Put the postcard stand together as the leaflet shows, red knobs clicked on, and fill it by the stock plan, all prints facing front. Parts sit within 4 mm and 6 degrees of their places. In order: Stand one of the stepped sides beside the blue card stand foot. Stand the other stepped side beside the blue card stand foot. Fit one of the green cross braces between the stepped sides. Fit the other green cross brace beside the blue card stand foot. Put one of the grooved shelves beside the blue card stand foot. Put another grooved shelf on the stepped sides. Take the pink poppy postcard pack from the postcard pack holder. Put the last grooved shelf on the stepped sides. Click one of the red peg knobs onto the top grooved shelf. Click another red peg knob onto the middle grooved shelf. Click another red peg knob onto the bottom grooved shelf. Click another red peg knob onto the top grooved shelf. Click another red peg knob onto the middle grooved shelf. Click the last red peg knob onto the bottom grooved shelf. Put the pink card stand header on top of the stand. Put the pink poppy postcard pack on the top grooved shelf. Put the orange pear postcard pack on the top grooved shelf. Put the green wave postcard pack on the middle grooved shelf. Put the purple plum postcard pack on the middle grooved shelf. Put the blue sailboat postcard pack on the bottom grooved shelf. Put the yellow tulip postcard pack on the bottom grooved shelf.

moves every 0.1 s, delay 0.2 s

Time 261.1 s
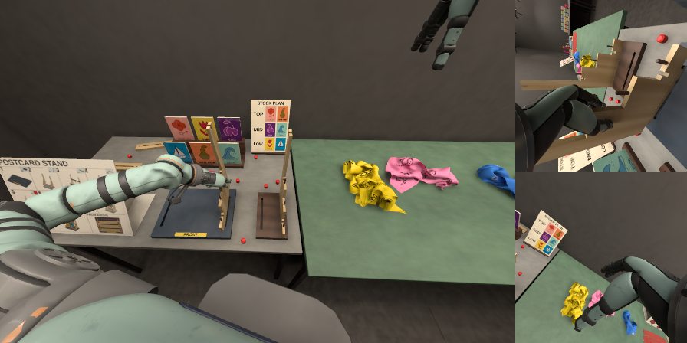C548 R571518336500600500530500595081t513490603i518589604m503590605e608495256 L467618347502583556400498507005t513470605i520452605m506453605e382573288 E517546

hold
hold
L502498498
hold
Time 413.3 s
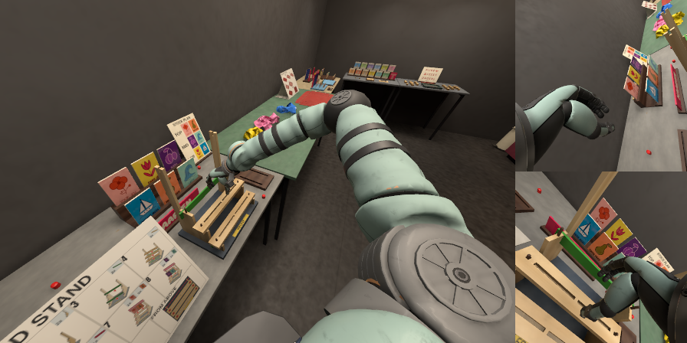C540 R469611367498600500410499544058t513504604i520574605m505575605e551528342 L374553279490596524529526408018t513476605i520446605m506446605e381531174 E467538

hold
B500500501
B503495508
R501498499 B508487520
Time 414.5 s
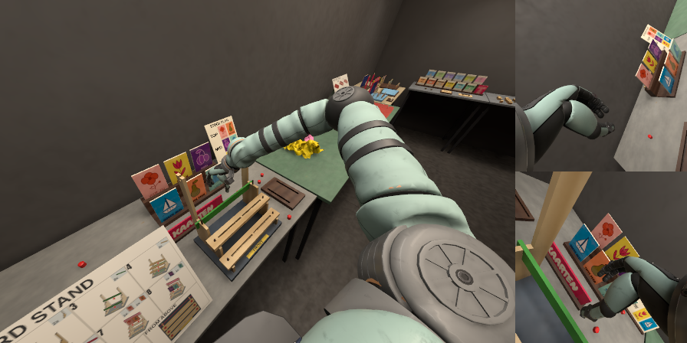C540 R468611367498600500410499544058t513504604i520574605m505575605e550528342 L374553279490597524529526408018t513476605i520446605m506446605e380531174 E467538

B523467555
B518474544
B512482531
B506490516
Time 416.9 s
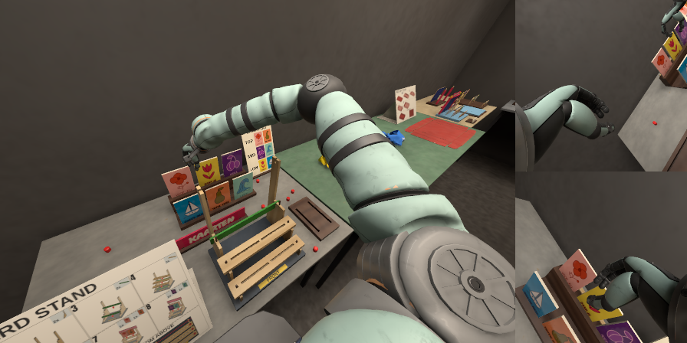C540 R442592377494600507428491569021t513522605i520556605m505556605e529523338 L374554279490596524529526408018t513476605i520446605m506446605e381531174 E467538

R463511515504512503500t500503499m500499500
R470519513504512504500t500506498i499498499m500497499
R481522509503509503500t499500500i500500501m501500500
R492520505502506502500t500498501i500500501
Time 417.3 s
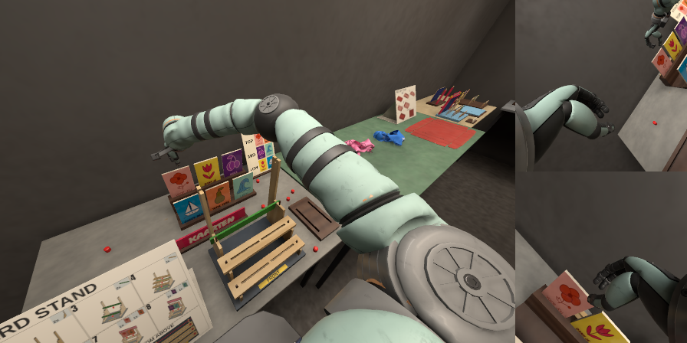C540 R425596384491599512442485580016t513526604i520554605m505554605e509533333 L374554279490596524529526408018t513476605i520446605m506446605e381530174 E467538

R499511502502503501500m500502501
hold
R503499499i500500499
hold
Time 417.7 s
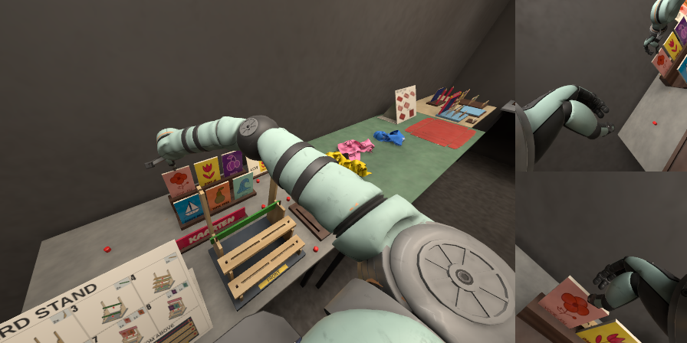C540 R422602386491598515446483583018t513524605i520554606m505555605e504539331 L374553279490596524529526408018t513476605i520446605m506446605e381530174 E467538

hold
hold
hold
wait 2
R503498499
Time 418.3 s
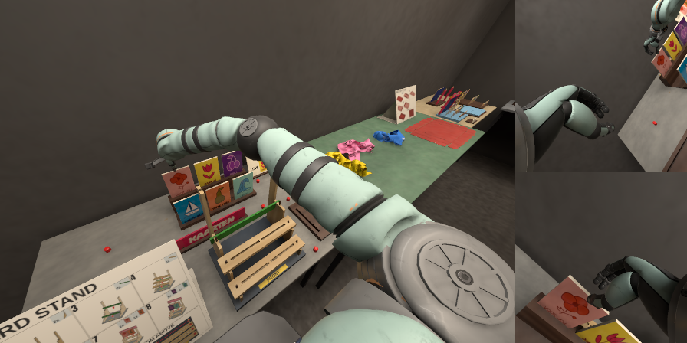C540 R423602386491598515446482582019t513524605i520554605m505555605e504539331 L374553279490596524529526408018t513476605i520446605m506446605e381530174 E467538

hold
hold
hold
R502509500
R502520500
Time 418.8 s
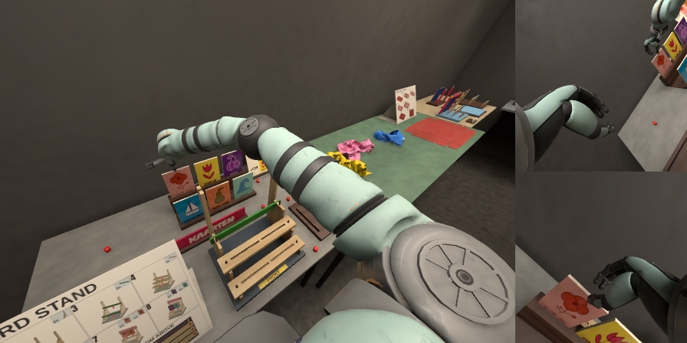C540 R423602386491598515446482582019t513524605i520554605m505555605e505539331 L374553279490596524529526408018t513476605i520446605m506446605e381530174 E467538

R501523501
R501522501
R502520500
R501517499
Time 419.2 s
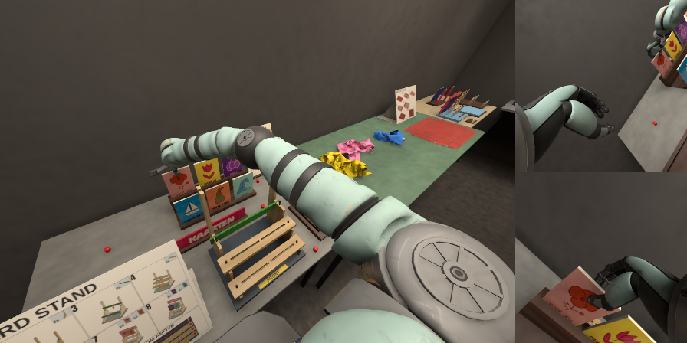C540 R423612386491598515446483582019t513524605i520554605m505555605e503547330 L374553279490596524529526408018t513476605i520446605m506446605e381530174 E467538

R502509499
hold
hold
hold
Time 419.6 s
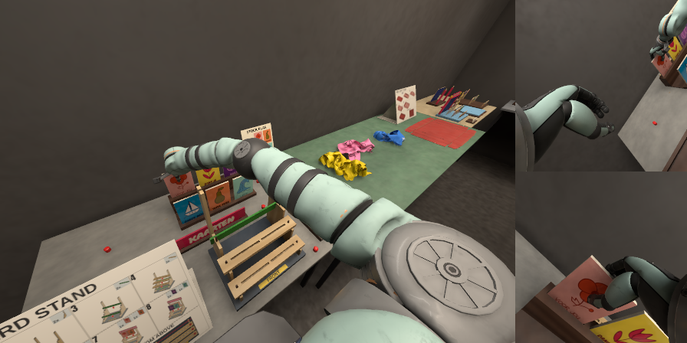C540 R423617386491598515446482582019t513524605i520554605m505555605e502551329 L374553279490596524529526408018t513476605i520446605m506446605e381530174 E467538

hold
Rt500504500i500498501m500497500
Rt500506500i500496501m500495500
Rm500495500
Rt500506500i500493500m500495500
Rt500505500i500493500m500495500
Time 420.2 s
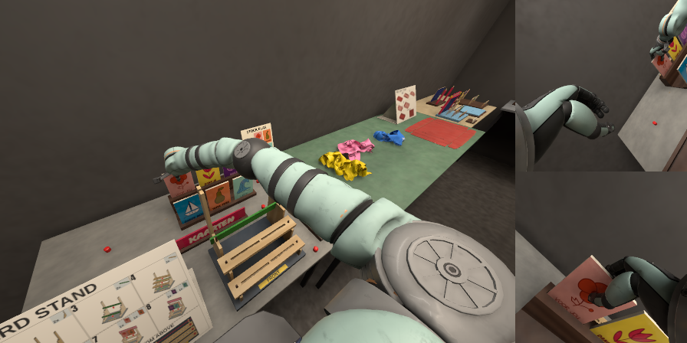C540 R423617386491598515446482582011t513528605i520552606m505551605e502551329 L374553279490596524529526408018t513476605i520446605m506446605e381530174 E467538

Rt500505500i500493499m500495500
Rt500503500i500494499m500494500
Rt500504499i499496499m500499499
Rt500505498
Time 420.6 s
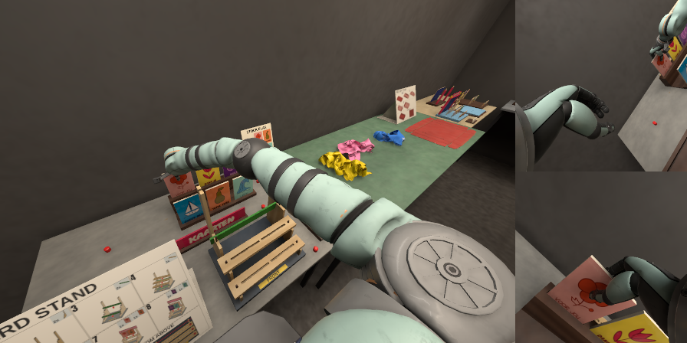C540 R422617386491598515446482582003t513530606i521546606m505546606e502551329 L374553279490596524529526408018t513476605i520446605m506446605e381530174 E467538

R502494500
R502488500m500499499
R502483499e500487500
R502480499
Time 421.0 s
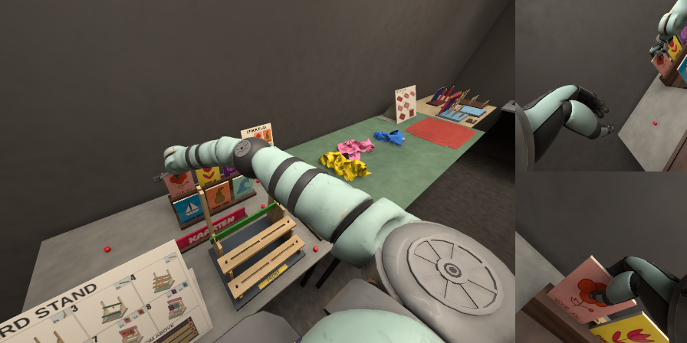C540 R422614386491598515446482582003t513531605i520546606m505547605e502549329 L374554279490596524529526408018t513476605i520446605m506446605e381530174 E467538

R502480499
R502483498
R502489499
hold
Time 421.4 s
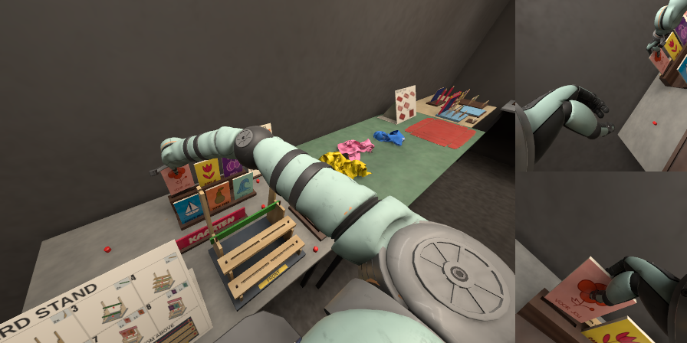C540 R422607386491598515446482582003t512531605i520546606m506547605e503543330 L374554279490596524529526408018t513476605i520446605m506446605e381530174 E467538

hold
R502498499
hold
hold
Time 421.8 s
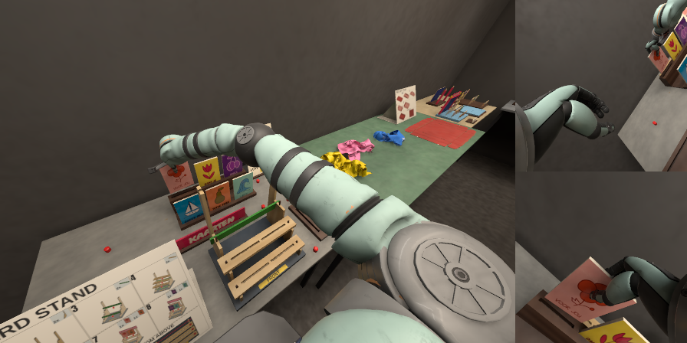C540 R422606386491598515446482582003t512531605i520546606m506547605e503543330 L374554279490596524529526408018t513476605i520446605m506446605e381531174 E467538

R504484494496500500500
R508470488493499500500
R515464479492499499500
R522463472493499499500
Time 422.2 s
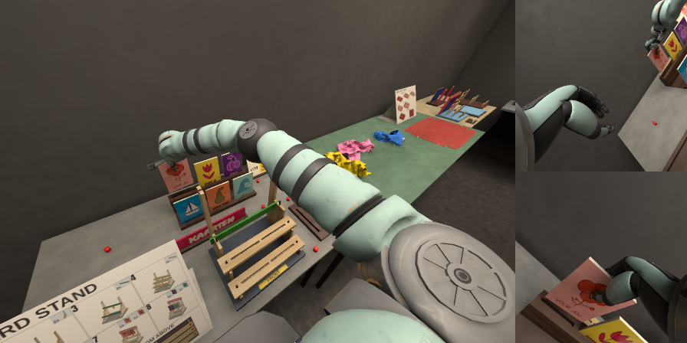C540 R424600384491599510446487583003t512531605i520546606m506547605e507537332 L374554279490596524529526408018t513476605i520446605m506446605e381530174 E467538

R530464470494499499500t502505499i500498499e532458506
R535466471494499499500e536460503
R539468475e539466502
R542470479497500500500e542470500
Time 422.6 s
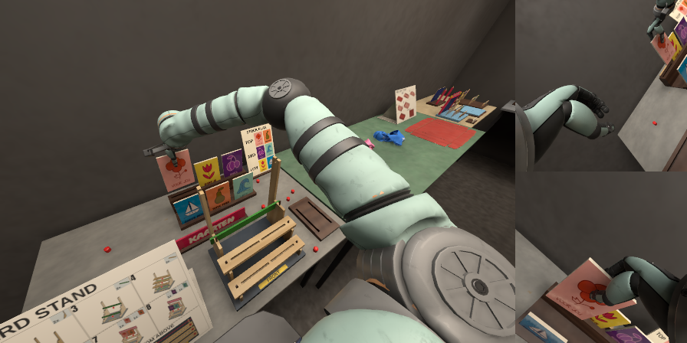C540 R435585371491600501445494583003t513531605i520546606m506547605e521519334 L374553279490596524529526408018t513476605i520446605m506446605e381530174 E467538

R545471483497499500500e544474498
R546471486497499499500
R547471489498499499500
R547471491
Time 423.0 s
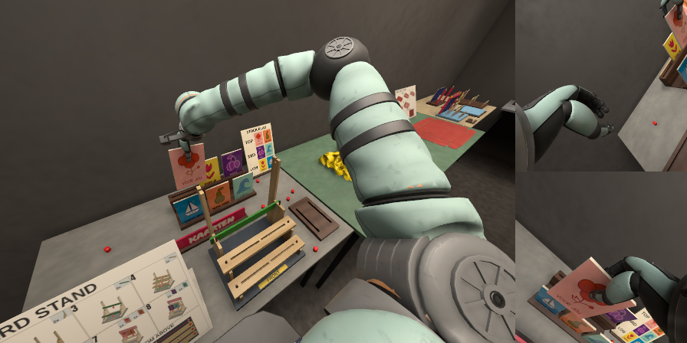C540 R453573364491600498444497583003t513531605i521546606m506547605e541507333 L374554279490596524529526408018t513476605i520446605m506446605e381531174 E467538

R547470494499498499500
R547469497
R547469499500498500500
R546469501500498500500
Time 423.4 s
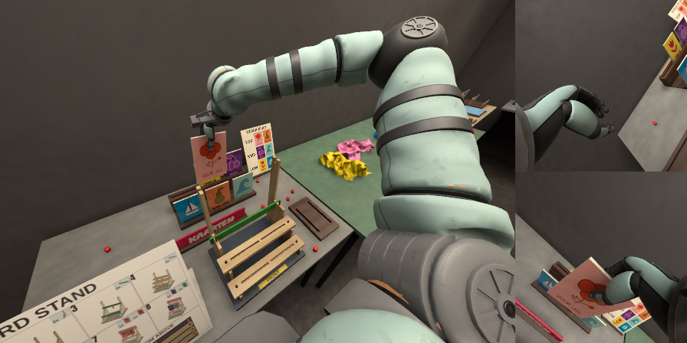C540 R473560361491600497442497581003t513531605i521546606m506547605e563503329 L374553279490596524529526408018t513476605i520446605m506446605e381531174 E467538

R545468503501498500500
R545466505502497500500
R544466506503496500500
R542467507504495500500
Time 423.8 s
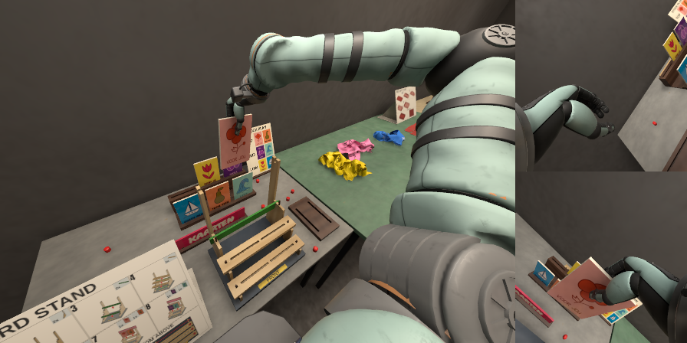C540 R493546362490600499439495579003t513531605i521546606m506547605e583506322 L374553279490596524529526408018t513476605i520446605m506446605e381531174 E467538

R540472509506493501500
R535482509508491501500
R522497505507492501500
R510509502505494501500
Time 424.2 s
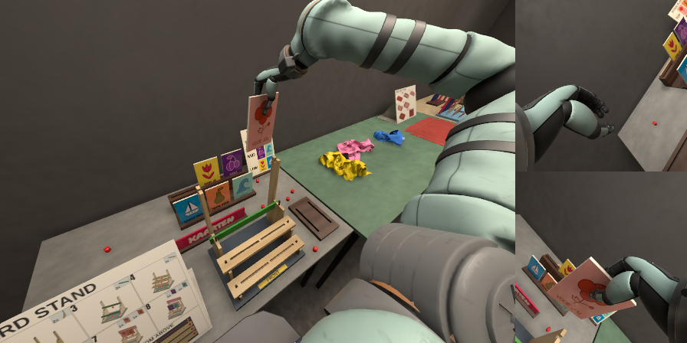C540 R510535366488599507431487571003t513531605i521546606m506547605e596513316 L374553279490596524529526408018t513476605i520446605m506446605e380531175 E467538

R503508500503497500500
hold
hold
hold
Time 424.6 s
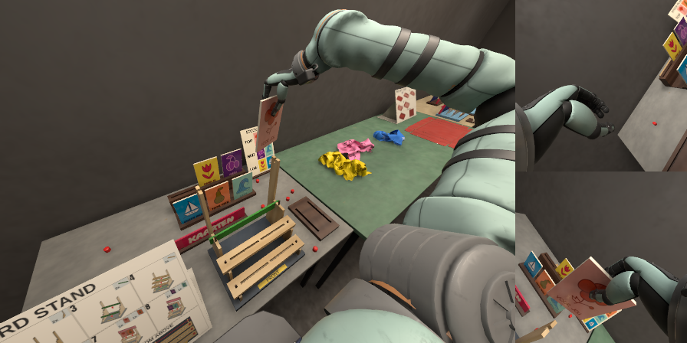C540 R512538367487599511427483567003t513531605i521546606m506547605e599516314 L374553279490596524529526408018t513476605i520446605m506446605e380531175 E467538

hold
hold
hold
R500499499
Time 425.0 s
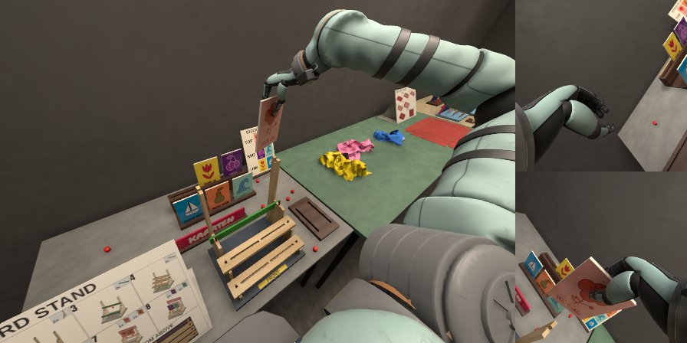C540 R512538367487599511427483567003t513531605i521546606m506547605e599516314 L374553279490596524529526408018t513476605i520446605m506446605e380531175 E467538

hold
R500498499
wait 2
B500500497
B498500488
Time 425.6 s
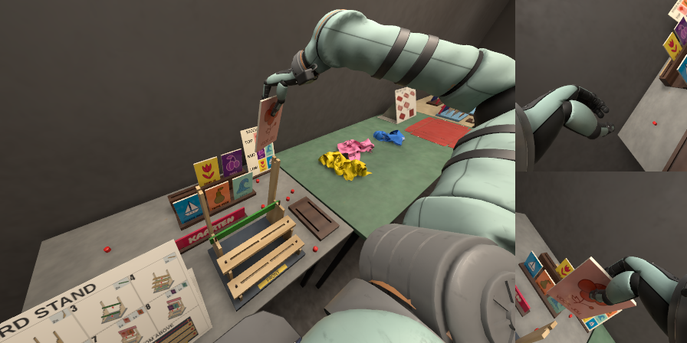C540 R512538367487599511427483567003t513531605i521546606m506547605e599515314 L374553279490596524529526408018t513476605i520446605m506446605e380531175 E467538

B495500476
B493501464
B492501453
B490501443
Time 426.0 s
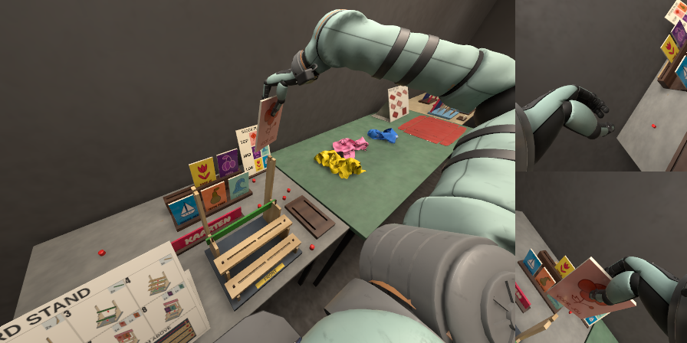C540 R512538367487599511427483567003t513531605i521546606m506547605e601515312 L374554279490597524529526408018t513476605i520446605m506446605e380531175 E467538

B489501436
B488501430
B487502427
B487502426
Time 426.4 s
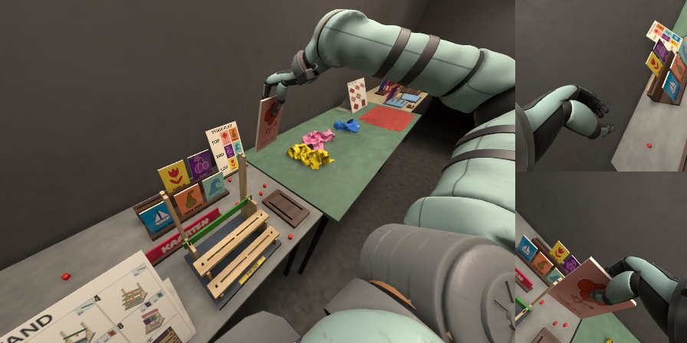C540 R512538367487599511427483567003t513531605i521546606m506547605e601515311 L374553279490596524529526408018t513476605i520446605m506446605e379531177 E467538

B487502427
B487501431
B489501437
B491501445
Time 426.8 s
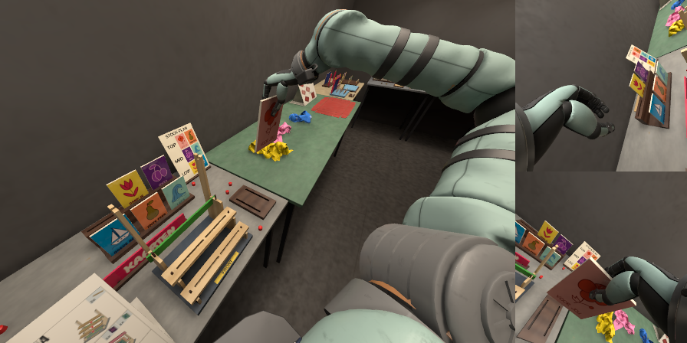C540 R512538367487599511427483567003t513531605i521546606m506547605e601515311 L374553279490597524529526408018t513476605i520446605m506446605e379531177 E467538

B492501454
B493501465
B496500477
B498500489
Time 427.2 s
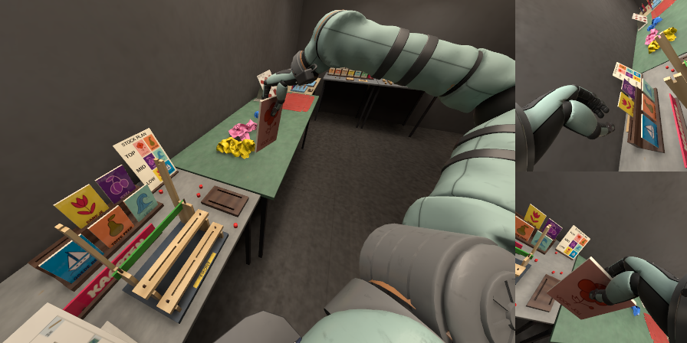C540 R512538367487599511427483567003t513531605i521546606m506547605e599515313 L374553279490597524529526408018t513476605i520446605m506446605e380531176 E467538

B500501493
B500502485
B500503472
B500504460
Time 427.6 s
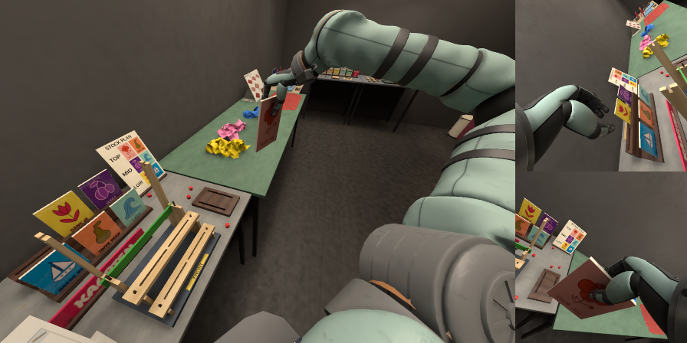C540 R512538367487599511427483567003t513531605i521546606m506547605e599515314 L374553279490596524529526408018t513476605i520446605m506446605e379531176 E467538

B500505449
B499507440
B499508433
B500508429
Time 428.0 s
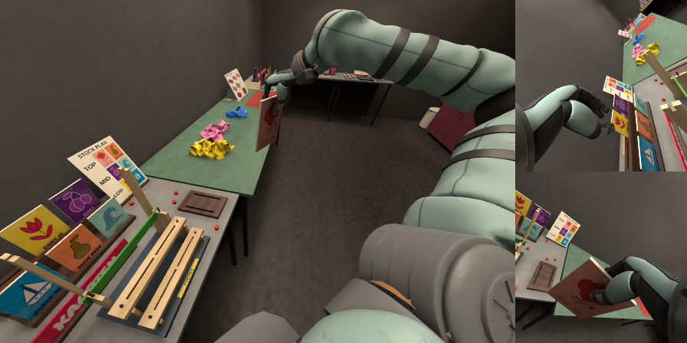C540 R512538367487599511427483567003t513531605i521546606m506547605e601515311 L374553279490596524529526408018t513476605i520446605m506446605e379531177 E467538

B500508427
B499508427
B500507429
B500507435
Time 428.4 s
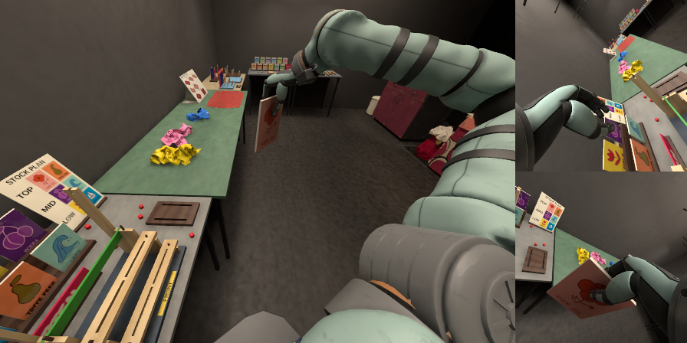C540 R512538367487599511427483567003t513531605i521546606m506547605e601515311 L374554279490597524529526408018t513476605i520446605m506446605e379531178 E467538

B500506442
B499505451
B499504462
B500503474
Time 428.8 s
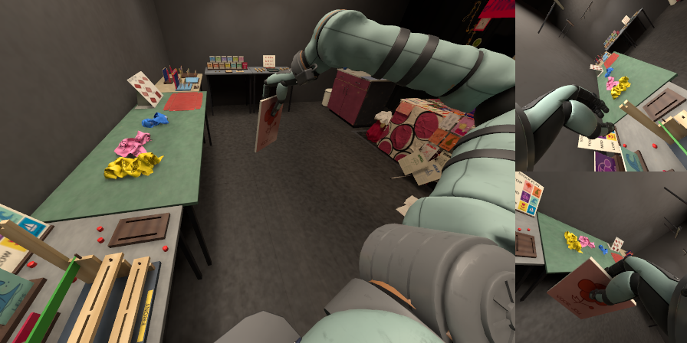C540 R512538367487599511427483567003t513531605i521546606m506547605e600515312 L374553279490596524529526408018t513476605i520446605m506446605e379531176 E467538

B500502487
hold
hold
hold
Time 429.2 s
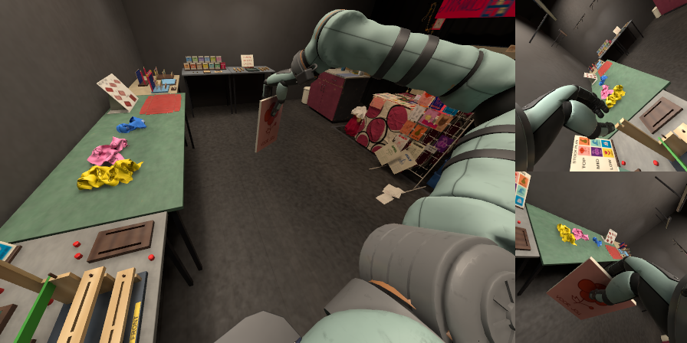C540 R512538367487599511427483567003t513531605i521546606m506547605e599515314 L374553279490597524529526408018t513476605i520446605m506446605e380531175 E467538

hold
E509501
E531503
E563507
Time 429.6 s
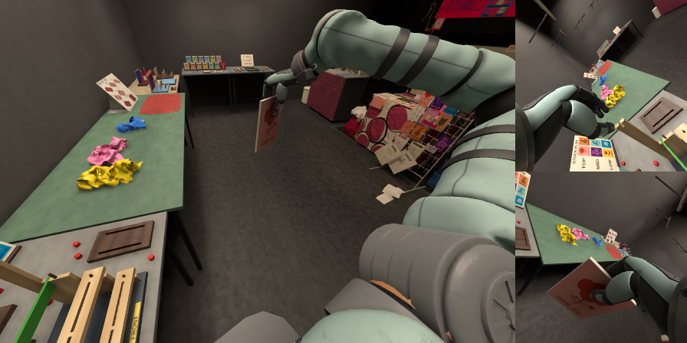C540 R512538367487599511428483567003t513531605i521546606m506547605e599515314 L374553279490596524529526408018t513476605i520446605m506446605e380531175 E467538

E596510
E622513
E637515
E638515
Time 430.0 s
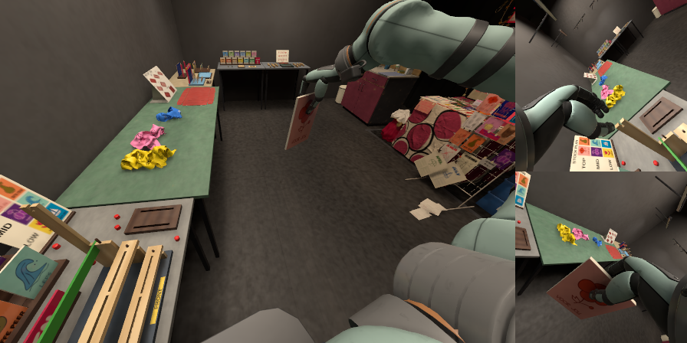C542 R551537359491599515450483585003t513531605i521546606m506547605e618515283 L393553314497596526502526404018t513476605i520446605m506446605e369530212 E484540

E627514
E604511
E570507
hold
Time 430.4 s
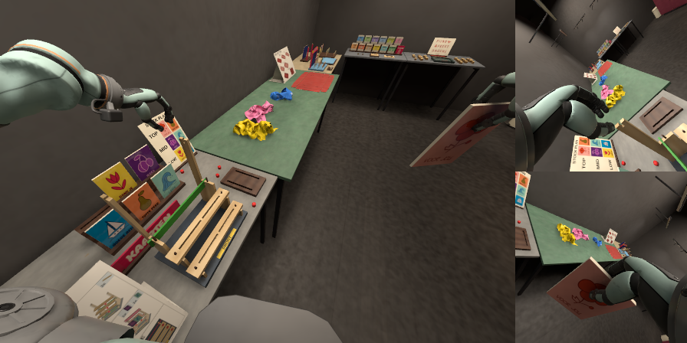C545 R613536311501599517505483598003t513531605i521546606m506547605e627514210 L457552361512596523448526419018t513476605i520446605m506446605e381529289 E518543

hold
hold
hold
hold
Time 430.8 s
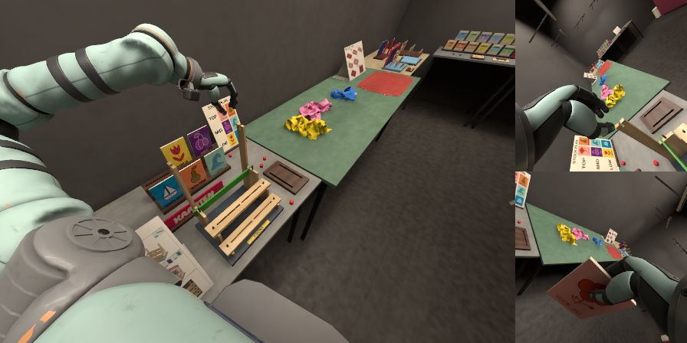C546 R625536290504599517523483596003t513531605i521546606m506547605e621513188 L481551367516596521434526429018t513476605i520446605m506446605e393529310 E528544

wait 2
L497499500496497502500t500505500i500494500m500494500
L494500502493493504500t500511500i500489500m500489500
L485509506490491505500t500516500i500484500m500484500
L475520509488490506500t500518500i500482500m500482500
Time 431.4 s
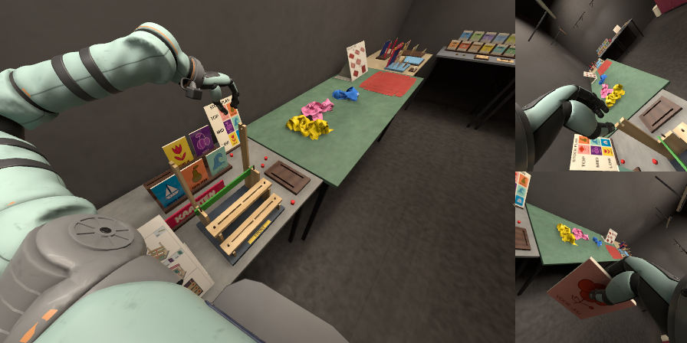C546 R625536290504599517523483596003t513531605i521546606m506547605e621513188 L480552368514598517436522426022t513478605i520443605m506443605e394531313 E528544

L468528511489491506500t500519500i500482500m500482500
L463532513491493505500t500515500i500486500m500486500
L460532513492494505500
L460531513493495504500
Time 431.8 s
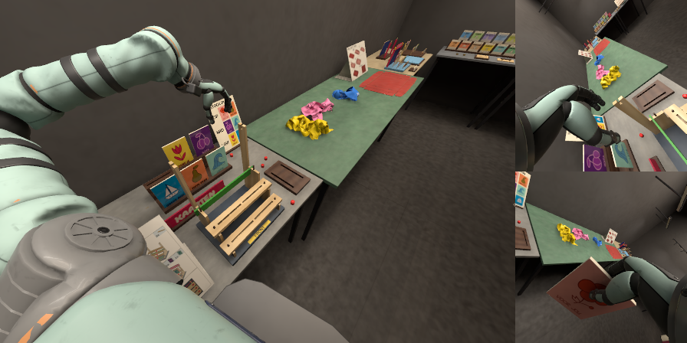C546 R625536289504599517523483596003t513531605i521546606m506547605e621513188 L469562372504600502446504416064t512499605i520422606m506422605e392529310 E528544

L459529514495496504500
L458527514496496504500
L456525513496497503500
L455522513496498503500
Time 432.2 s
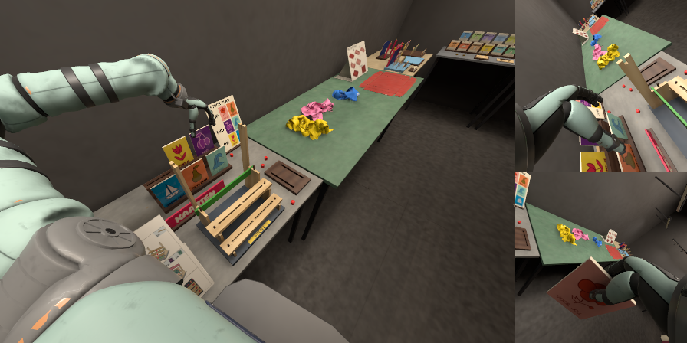C546 R625536290504599517523483596003t513531605i521546606m506547605e621513188 L450576378498600492452492413076t512505605i520416605m506416605e391526306 E528544

L454519514497498504500
L452518513498498504500
L451516512498498503500
L451512511499499503500
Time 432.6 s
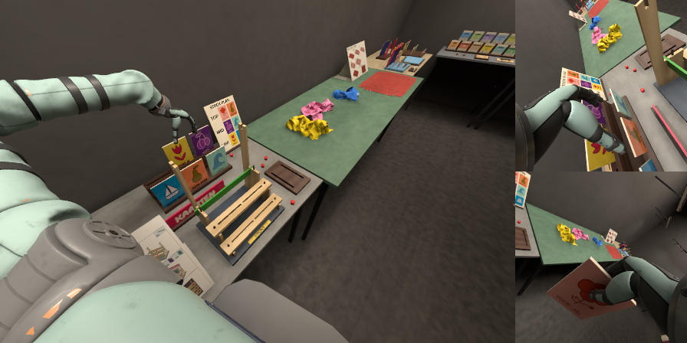C546 R625536290504599517523483596003t513531605i521546606m506547605e621513188 L430586385494599486456485412076t512505605i520416605m506416605e390527306 E528544

L450510510500500504500
L450510508500500504500
L450512506501500505500
L451515504502501505500
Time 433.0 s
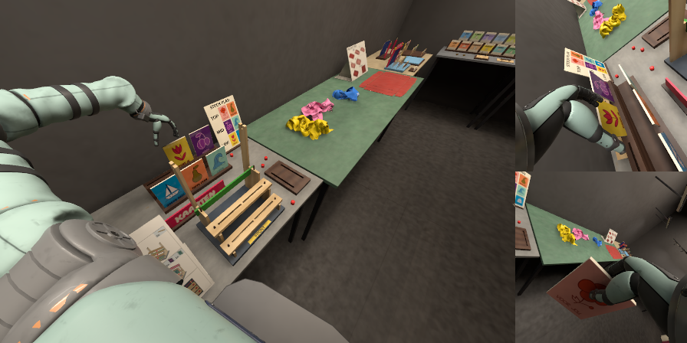C546 R625536290504599517523483596003t513531605i521546606m506547605e621513188 L408593390490598484457481412076t512505605i520416605m506416605e390532307 E528544

L455521502503502505500
L460529499504503506500
L467537498505503506500
L475543497505503505500
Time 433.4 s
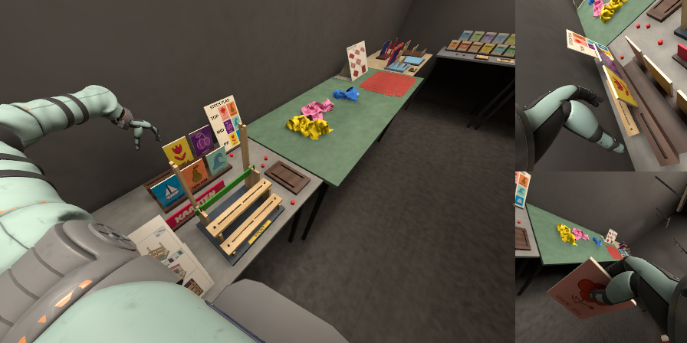C546 R625536290504599517523483596003t513531605i521546606m506547605e621513188 L386602392483598487457481412076t512505605i520416605m506416605e389540308 E528544

L484548496505503505500
L490550496505502504500
L494550497505502504500
L497547498504502504500
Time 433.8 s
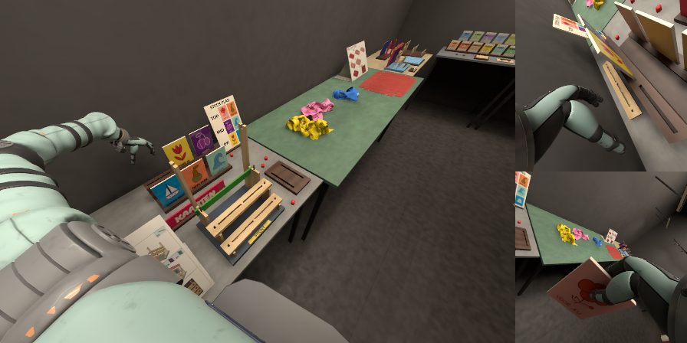C546 R625536290504599517523483596003t513531605i521546606m506547605e622513188 L376622391476597495454484413076t512505605i520416605m506416605e388553308 E528544

L500537499503501503500
L501525499502501502500e507518504
L501512499
L501502499
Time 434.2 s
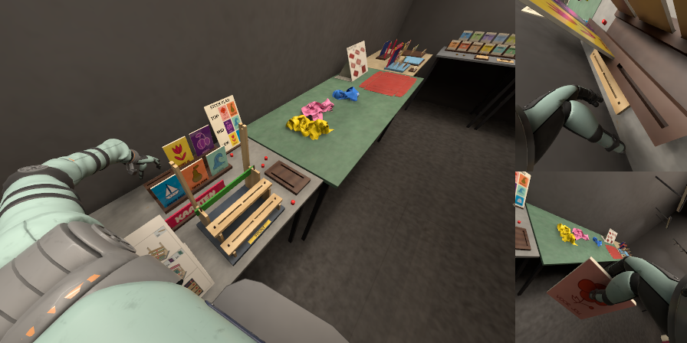C546 R625536290504599517523483596003t513531605i521546606m506547605e622513188 L374642391472596500453486413076t512505605i520416605m506416605e391566308 E528544

hold
hold
hold
hold
L501498500
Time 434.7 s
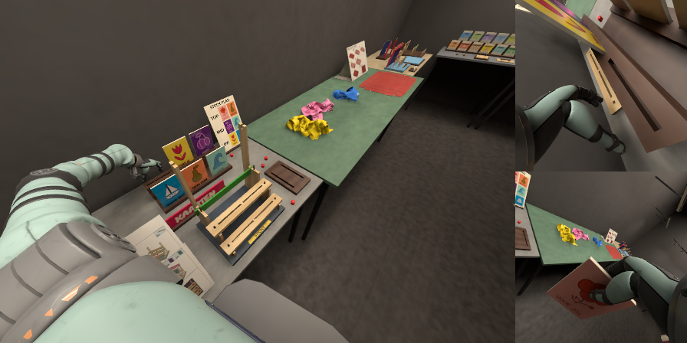C546 R625536290504599517523483596003t513531605i521546606m506547605e621513188 L374644391471596501452486413076t512505605i520416605m506416605e392567309 E528544

hold
L500497499
hold
hold
L500508499
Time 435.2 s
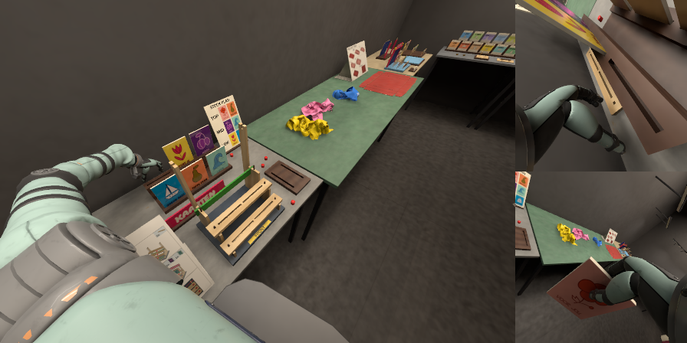C546 R625536290504599517523483596003t513531605i521546606m506547605e621513188 L374644391471596501452486413076t512505605i520416605m506416605e392566309 E528544

L499517499
L500520500
L500517500
L500512499
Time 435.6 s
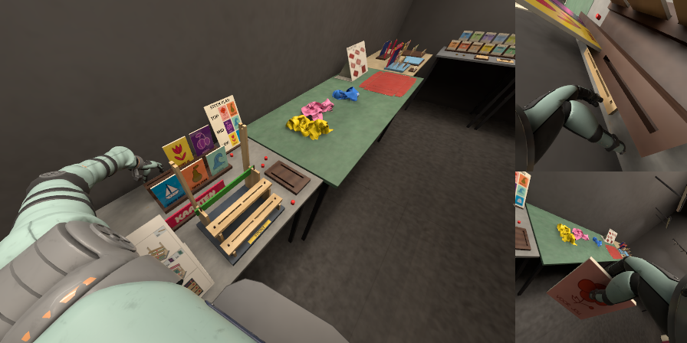C546 R625536290504599517523483596003t513531605i521546606m506547605e621513188 L374649391471596500452486413076t512505605i520416605m506416605e395573311 E528544

L500507498
L500504498500500501500
hold
L497503498
